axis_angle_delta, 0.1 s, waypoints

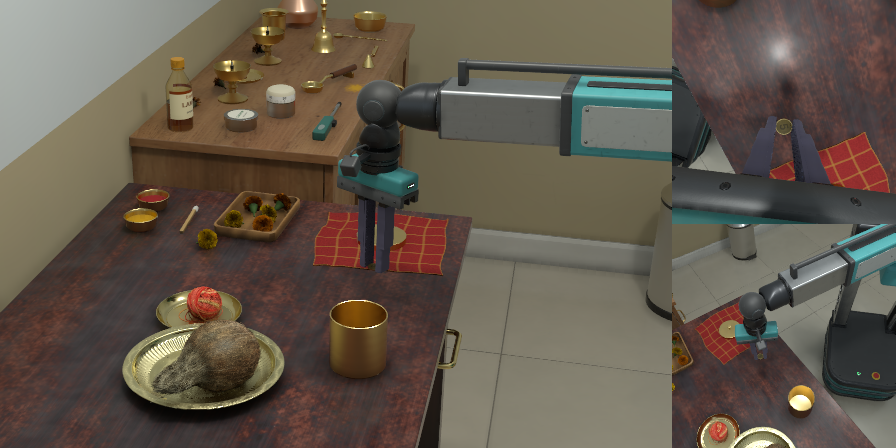R 465 -537 62, 0 0 -100, 28 -96 0, 21. Camera 1410 786 885, -50 -76 -42, -84 54 1

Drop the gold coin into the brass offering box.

position: 8.7 9.8 5.0; rotation: 0.39 -0.89 0.23 0.6; gripper: 0.0
